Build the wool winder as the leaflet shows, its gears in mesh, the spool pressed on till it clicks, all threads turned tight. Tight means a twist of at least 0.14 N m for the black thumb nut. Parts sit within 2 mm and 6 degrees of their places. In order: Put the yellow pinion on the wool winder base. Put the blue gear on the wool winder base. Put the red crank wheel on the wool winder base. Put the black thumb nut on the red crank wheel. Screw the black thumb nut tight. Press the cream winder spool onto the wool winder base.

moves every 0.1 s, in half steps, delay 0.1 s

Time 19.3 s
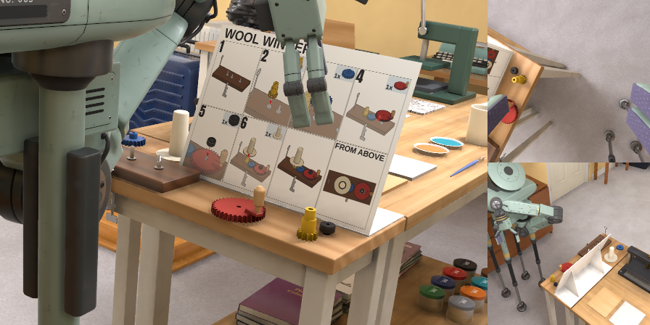C516 R528543472532592523490527404120e479523535

hold
B499502500
B497507500
B493515500
B489523500
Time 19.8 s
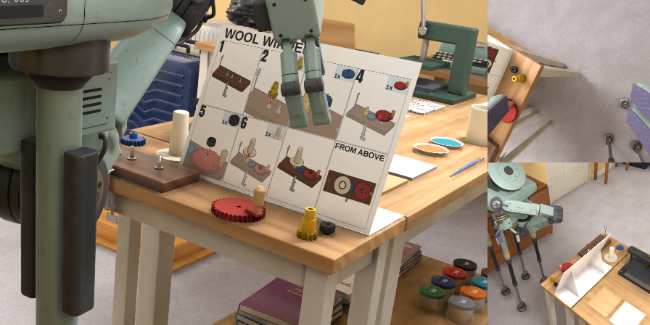C516 R525543473532592523490527404120e476523536

B486530500
B484535500
B482539500
B480542499
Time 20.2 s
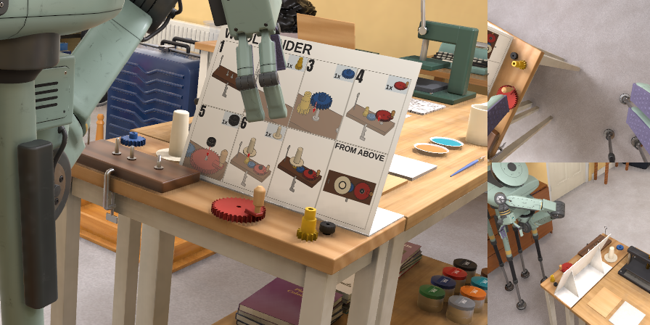C516 R510543474532592523490527404120e461523538

B480542499
B481541500
B482539500
B484535500
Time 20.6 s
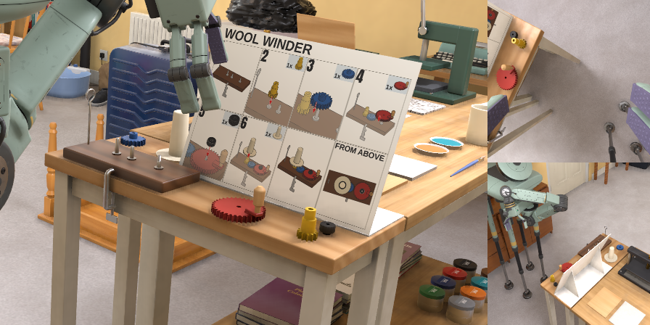C516 R491543476532592523490528404120e443523540

B486529500
B489523500
B493516500
B497508500
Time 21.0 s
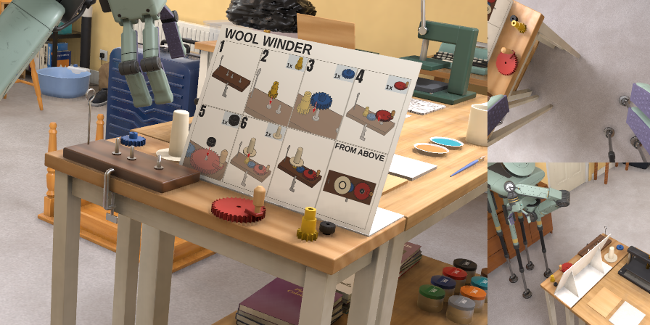C516 R480543478532592523490528404120e432523541

hold
hold
hold
hold
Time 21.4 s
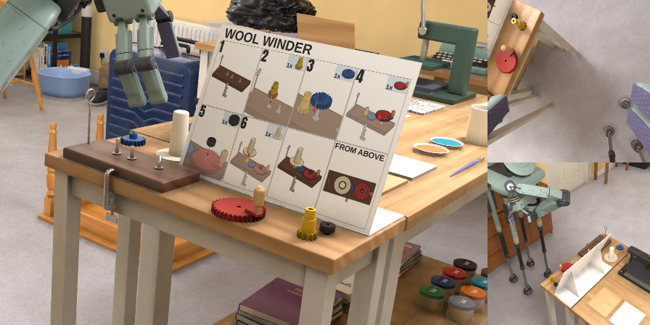C516 R480543478532592523490527404120e431523541

hold
hold
R514512513499496494464
R532524530496492486500
R552536550494488481500
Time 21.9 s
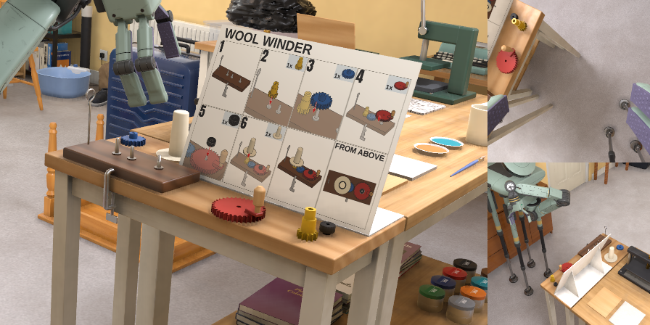C516 R482544479534591523492528404119e430525543

R562542563494486476500
R568546569495484472500e478560546
R570544572494482470500e478562544
R571542574494482470500e475564543
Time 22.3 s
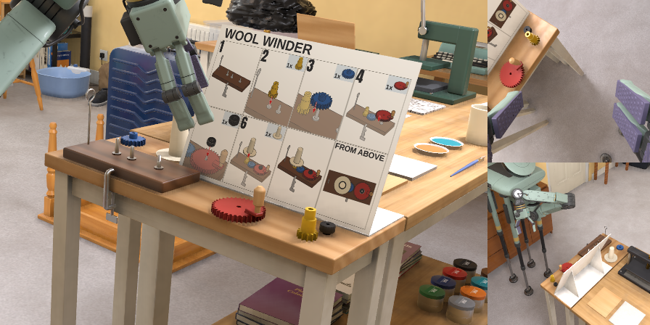C516 R495553492546585524506523403088e426536552

R572542576494482470500
R572542576494482470500
R570540577494482470500
R570542577494484470500
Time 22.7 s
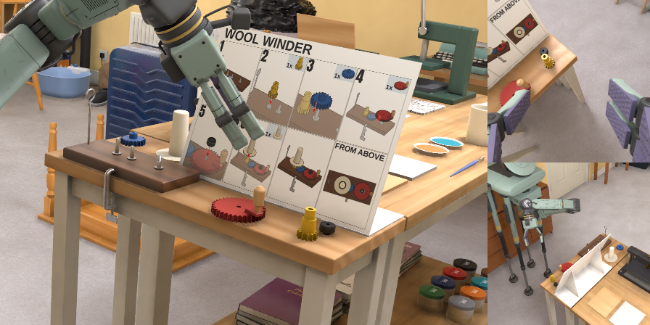C516 R509561507559576527523516404084e421548559

R570544577494484470500e482568525
R569546575495484472500e490570522
R565548572495486474500
R556546559496488480500
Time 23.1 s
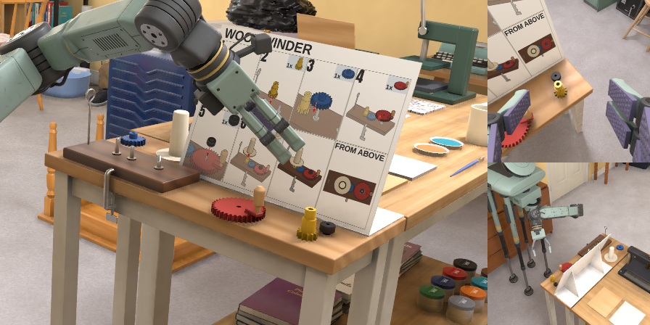C516 R523571523569565531536506407084e418561563

R544544547497490484500
R529538527500494489500
R517532514499498494500
R509520505
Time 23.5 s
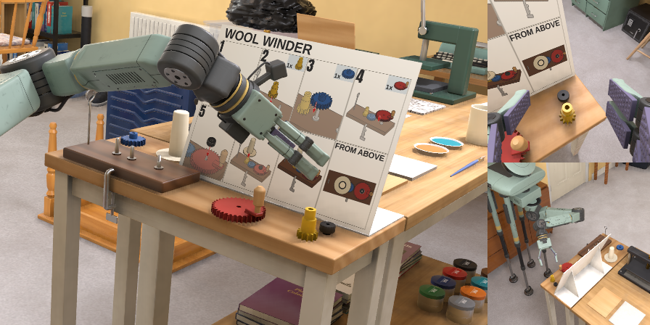C516 R531579531573559534542501409084e418569565

hold
R500500500
hold
R500502500500500500460
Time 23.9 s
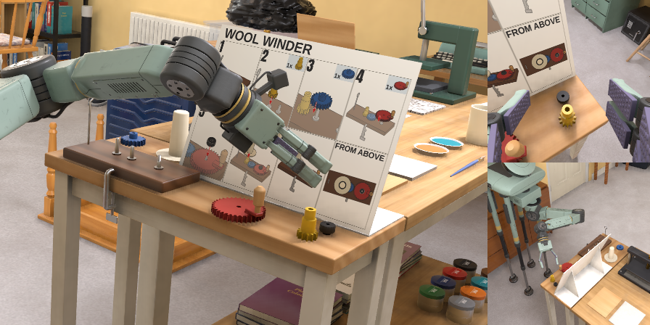C516 R532581531574558534541500409084e418569565

R501520502500500500460
R502540504500500500460
R508562508500500500461
R512572508500498500463
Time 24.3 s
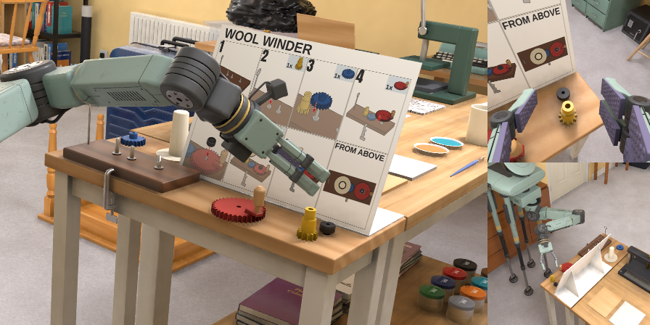C516 R532588532574558534541500409061e418573565

R514570507
R513558505
R509542505
R508530503
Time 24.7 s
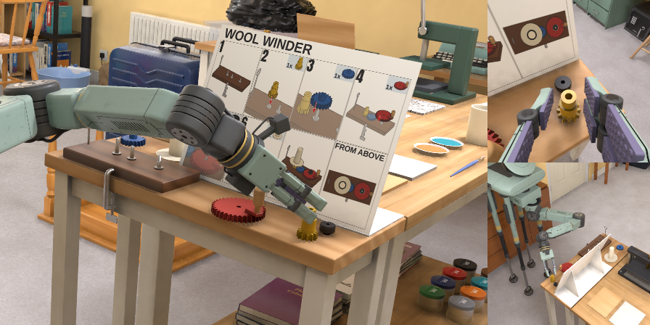C516 R535600533573558534542500409033e418580565

R505520502
R503514503
hold
hold
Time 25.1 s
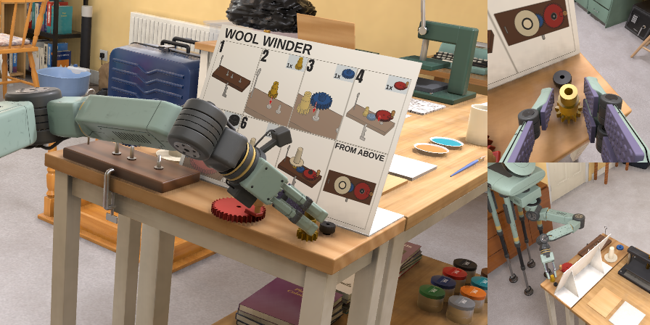C516 R536603534574558534542500409033e418582565

R500500500500500500467
hold
hold
hold
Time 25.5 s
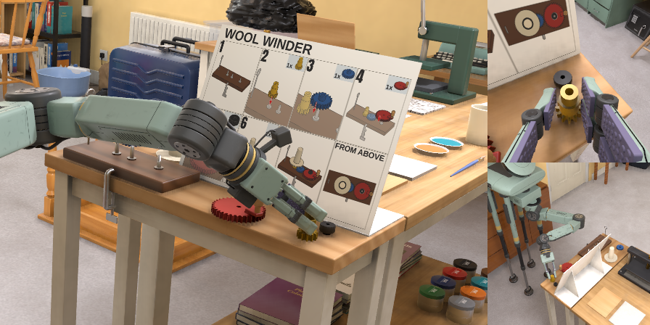C516 R536603534574558534542500409023e418582565

hold
hold
hold
hold
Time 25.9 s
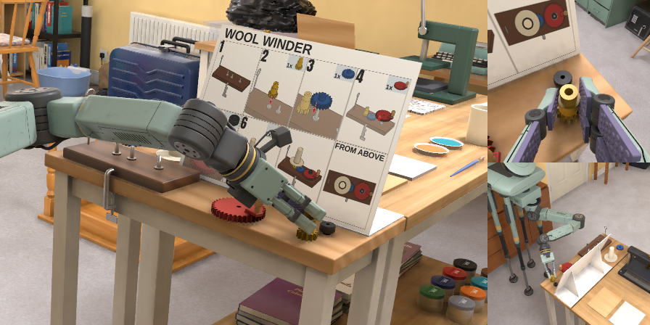C516 R536603534574558534542500409022e418582565

R498474501
R493448505
R475426517
R458420533
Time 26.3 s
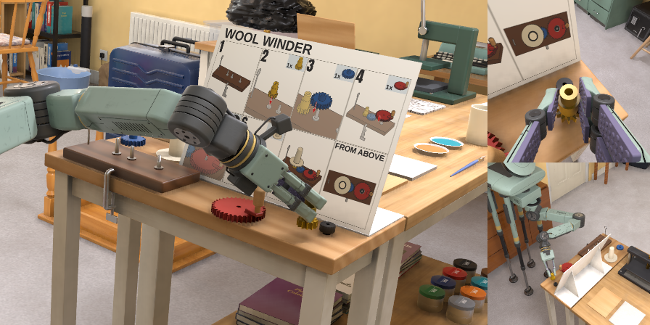C516 R534594535573558535542500409022e417578565

R442424547
R431434553500502500500e411478505
R423446559
R422454562
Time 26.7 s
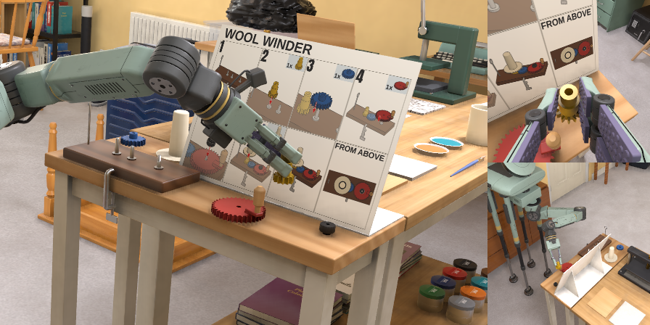C516 R520580546574558534541500409022e400573566

R419460565
R415464566
R415470566
R416474568
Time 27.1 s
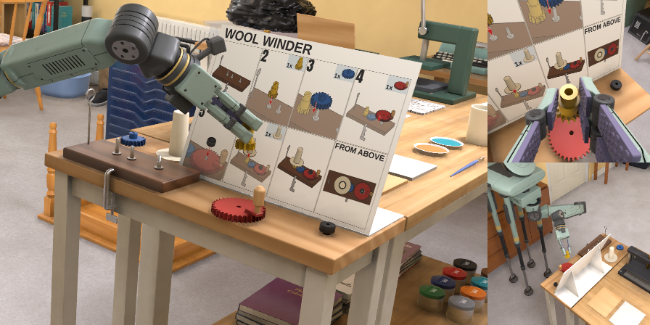C516 R503573559574558534541500409022e380576564

R412478570
R413482567
R412484568500500500500
R414488569
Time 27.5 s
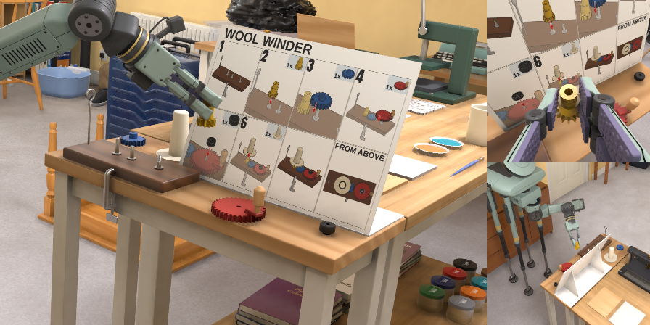C516 R485569573574558533541500409022e364582558

R412492570
R411498571
R410502569
R413506567500500500500
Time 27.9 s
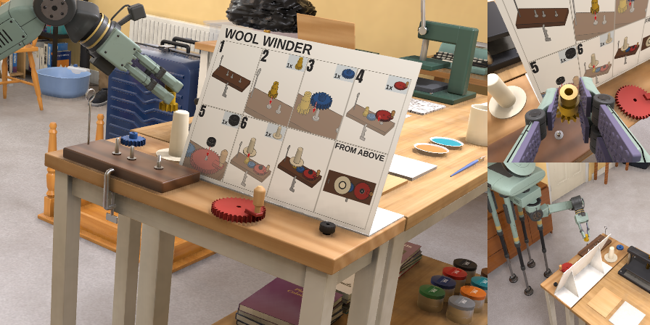C516 R467568587574558533541500409022e352588551

R412514568
R415522566
R428530557
R446534542
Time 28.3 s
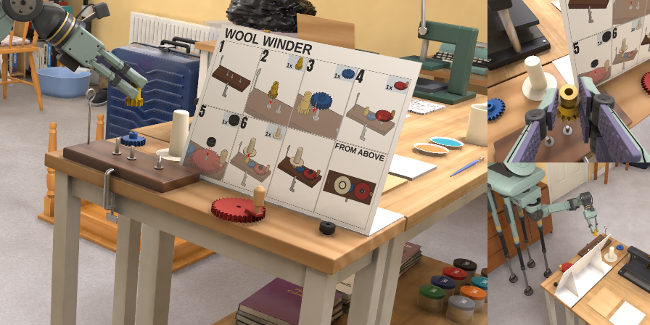C516 R450572600575558533541500409022e346596545

R469536524
R487532510
R497520503
hold
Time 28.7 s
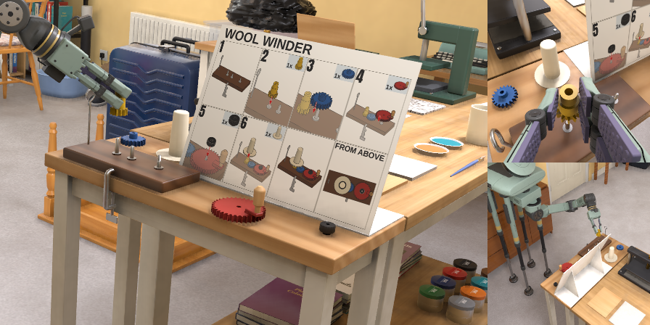C516 R446578603574558533541500409022e344600542

hold
hold
R501518502
R499532503
R499534503
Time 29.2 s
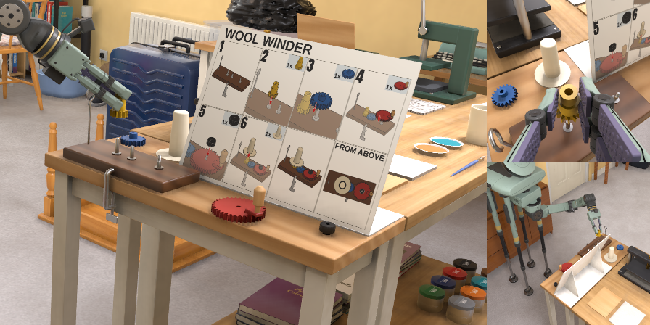C516 R446580604574558533541500409022e344603541

R498524501
R500512500
hold
hold
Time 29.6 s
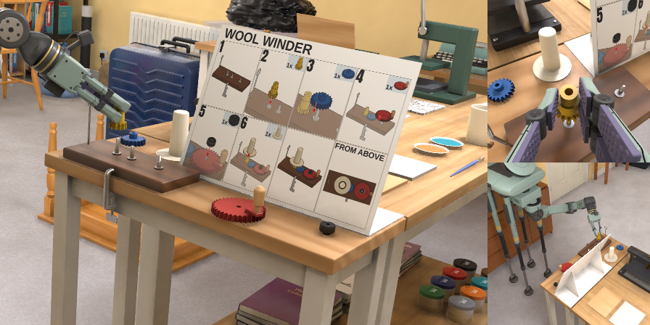C516 R446584604574558533541500409022e344605540

hold
R500502500
R500506500
R500510500
R500512500
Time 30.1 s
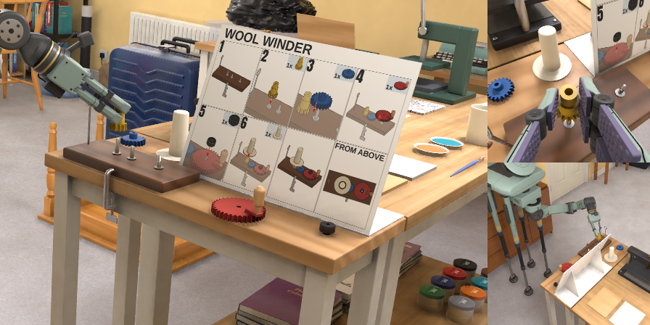C516 R446585604574558533541500409022e344606540

R500512500
R500510500e506514498
R500510500
R500512500
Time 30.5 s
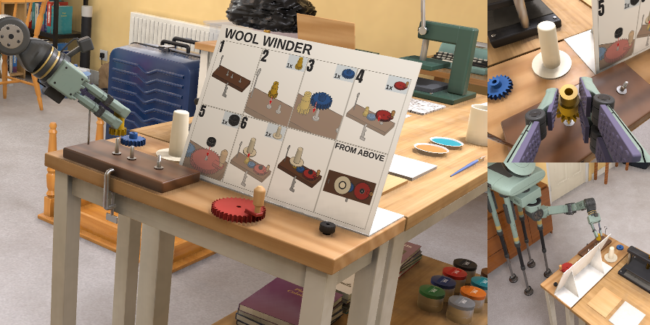C516 R446588604574558533541500409022e345608539

R500512500
R500510500
R500510500
R500512500
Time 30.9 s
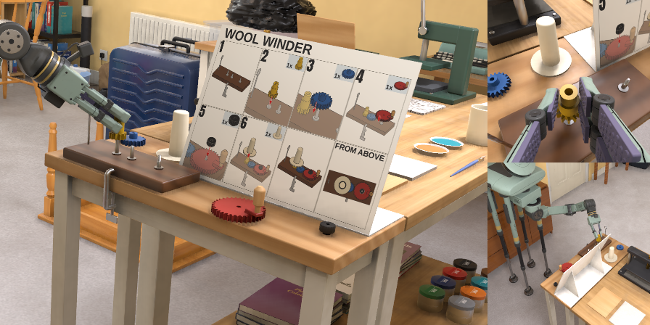C516 R446590604574558533541500409022e345610539

R500512500
R500512500
R500510500
R500510500
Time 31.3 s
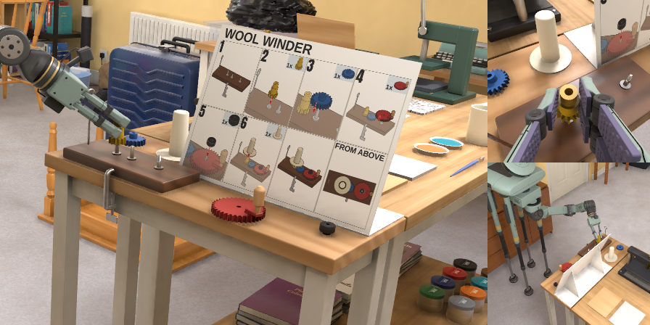C516 R446592604574558533541500409022e345611538

R500510500
R500512500
R500512500
R500512500
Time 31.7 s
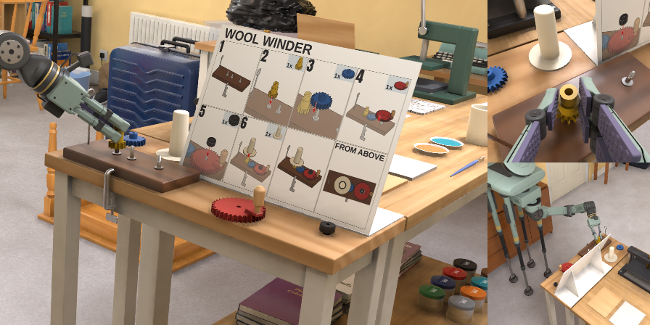C516 R446595604574558533541500409022e345613537

R500512500
R500512500
R500508500
hold
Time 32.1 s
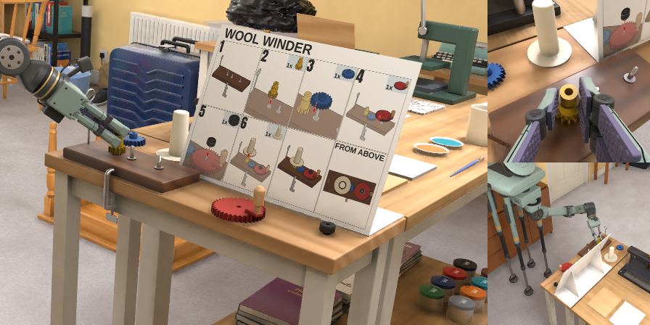C516 R446597604574558533541500409022e345615536

hold
R500502500500500500510
R500502500500500500508
hold
hold
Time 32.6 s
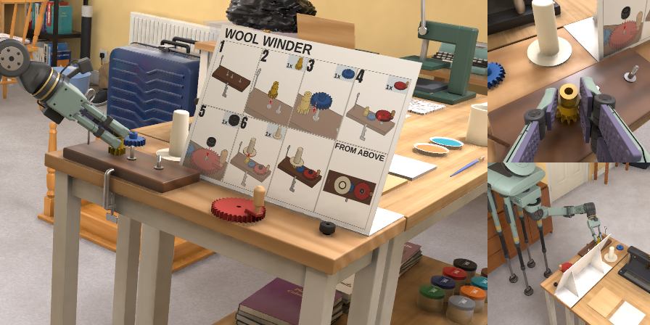C516 R446597604574558533541500409030e345615536

hold
hold
R494476496
R488448497498498501535
R485420506493490505500
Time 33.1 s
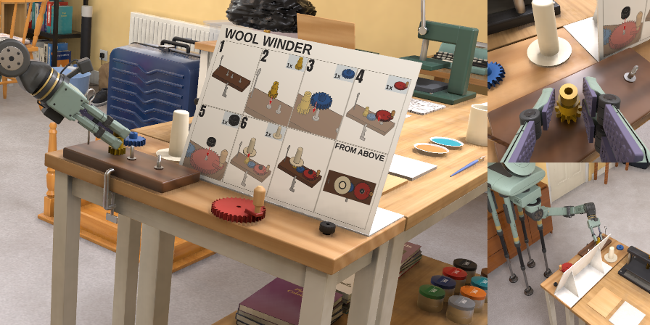C516 R445594603574558534541500409030e344612537

R491412519489482509500
R497418534486474513500
R503428547485470515500
R506444556483468516500
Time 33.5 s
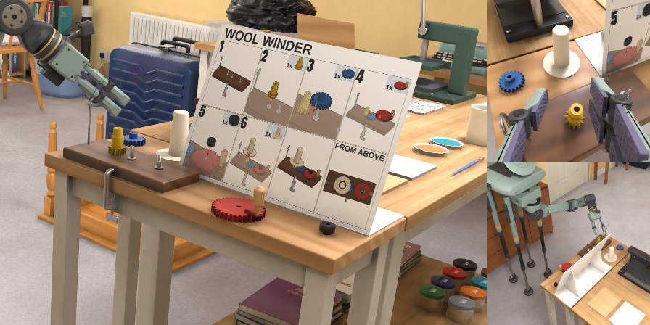C516 R444577608565566538554496416055e346590546

R510458559482468514500
R511472563484468513500
R512484564485468515500
R513498566485468515500
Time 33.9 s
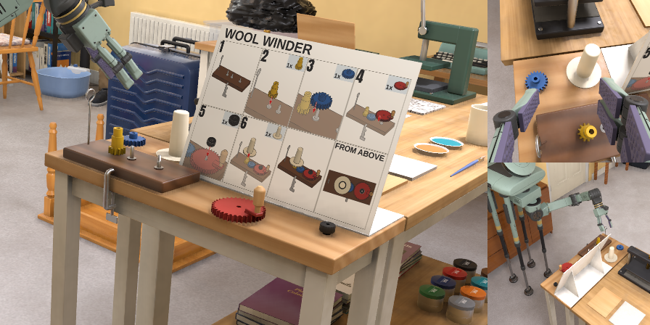C516 R446569620549577542571493430065e356572554

R513510566485468515500
R512524564485468515500
R511536563483466516500
R512552558483466516500
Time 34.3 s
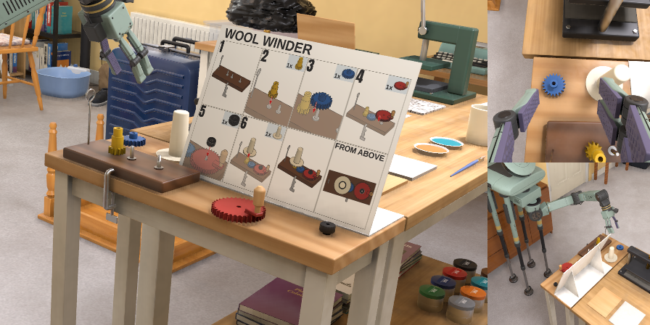C516 R448572634530586541586494449065e371562559

R510564554485468515500
R508570544487472514500
R505568533489478511500
R503558518492486508500
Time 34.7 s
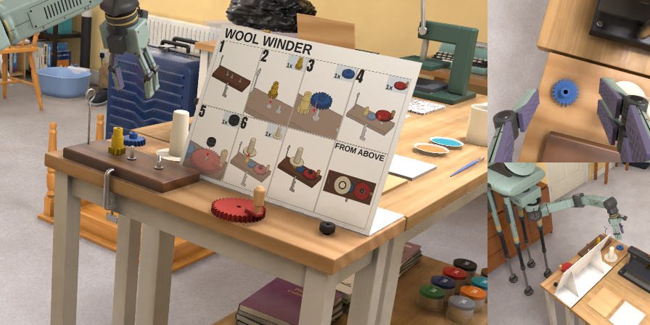C516 R450584644513593535595498468065e384561563

R501546508495492504500
R501524502
R500510500
hold
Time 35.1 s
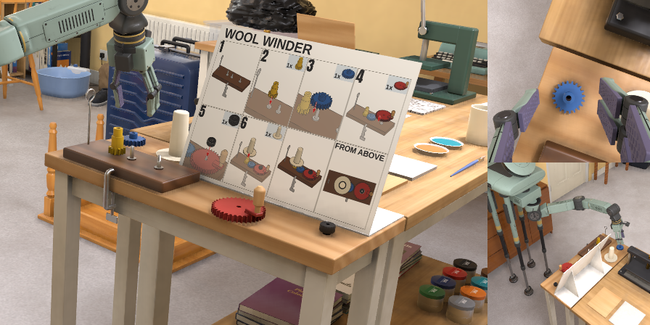C516 R451591645509594533596500473065e386563564

hold
R500518500500500500462
R500536500
R500548500
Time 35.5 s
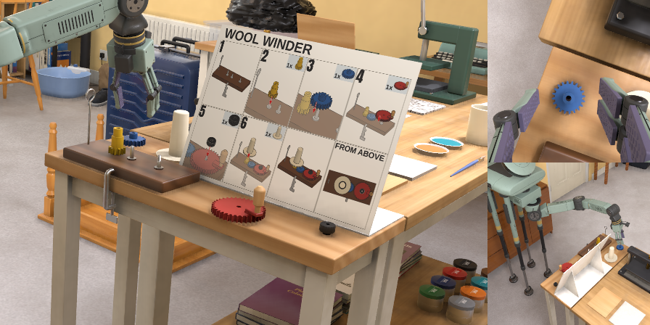C516 R451593645509594533596500474062e385565564

R499546498e490532502
R499538498
R500530500
R500518500
